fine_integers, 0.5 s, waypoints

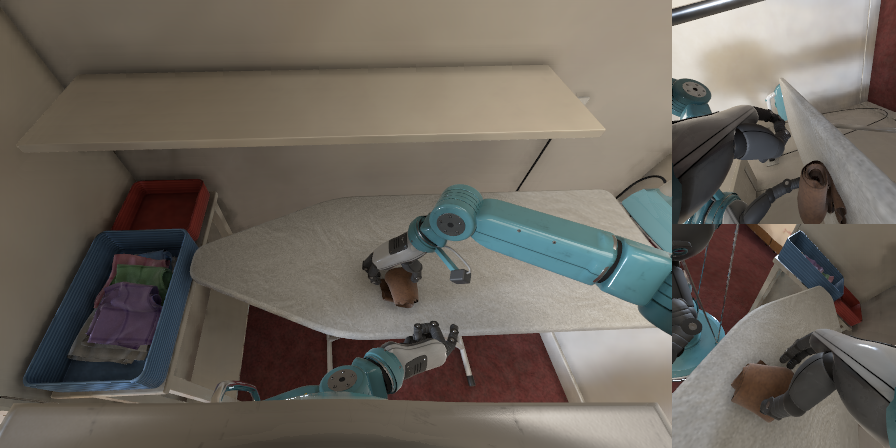R 373 -124 927, -3 -22 -98, 11 97 -22, 62, tips 15 8 125, 21 85 126, 4 85 125. L 282 -158 938, 84 -20 -50, 15 98 -14, 0, tips 32 -78 94, 29 -110 121, 5 -40 64. Base. Head 0 54. Camera 101 0 1502, 58 0 -81, 0 -100 0
37270,-12438,92730,-1755,-31040,3426,6190,1470,825,12450,2112,8518,12556,404,8513,12518,28205,-15841,93761,689,21001,-2419,0,3245,-7832,9399,2896,-10995,12124,523,-4039,6420,0,0,0,-13,9503

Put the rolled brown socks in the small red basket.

37552,-7345,93053,-991,-31427,482,6194,1476,829,12451,2103,8532,12578,408,8531,12518,28202,-15845,93763,688,21002,-2420,0,3237,-7839,9404,2873,-11014,12171,527,-3974,6464,15,1,3,-13,9503
